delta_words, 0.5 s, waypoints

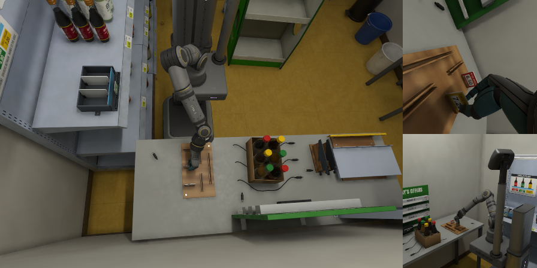R 41 1047 226, -36 92 -12, 6 -10 -99, 5, tips 12 26 105, 13 52 106, 5 37 62. Base. Camera 1098, 9 93 35, 100 -9 0

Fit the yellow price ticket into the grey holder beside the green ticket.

R down 2 tipaway 0 close 5t500506500i501491500m500500500 B500500500
